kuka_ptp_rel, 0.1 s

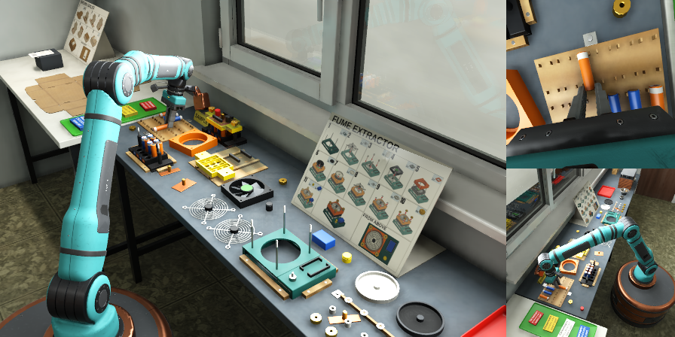R joints -57 30 79 12 85 39, 463 713 24, -30 -9 -95, -28 96 0, 17. Base. Camera 180 -1197 894, 27 83 -49, 95 -32 -2

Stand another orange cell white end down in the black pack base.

PTP_REL {A1 0.00, A2 -0.14, A3 -0.32, A4 -0.01, A5 0.44, A6 0.09}
GRIP(0.0)
